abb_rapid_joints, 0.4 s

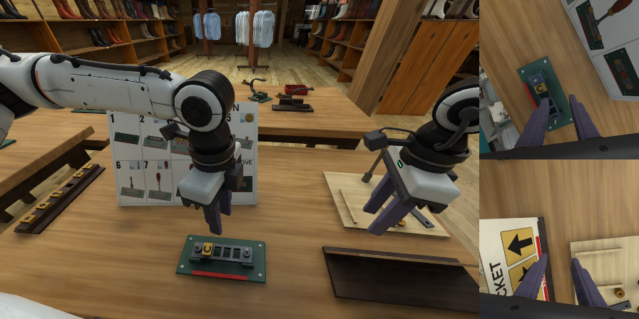R joints 97 43 -87 103 -83 97 -27, 450 -189 98, 0 0 -100, 100 -5 0, 45. L joints 112 40 -97 124 107 -86 -10, 340 130 106, 0 0 -100, 100 -4 0, 38. Torso joints 242. Base. Head 18 39. Camera 152 26 443, 74 24 -63, 31 -95 0
T_ROB_R: MoveAbsJ [97.5,43.2,-86.8,103.4,-82.6,96.9,-26.6], vmax, fine, tool0;
T_ROB_R: g_MoveTo 45.5;
T_ROB_L: MoveAbsJ [111.7,40.1,-97.3,124.4,107.5,-86.4,-9.7], vmax, fine, tool0;
T_ROB_L: g_MoveTo 38.1;
Set_torso [242.4];
Set_base [0.0,0.0,0.0];
Set_head [18.0,39.0];

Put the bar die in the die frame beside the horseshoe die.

T_ROB_R: MoveAbsJ [97.5,43.3,-86.8,103.4,-82.6,96.9,-26.6], vmax, fine, tool0;
T_ROB_L: MoveAbsJ [116.6,55.9,-96.5,125.9,110.9,-93.8,-12.3], vmax, fine, tool0;
T_ROB_L: g_MoveTo 44.1;
Set_base [0.0,0.1,0.0];
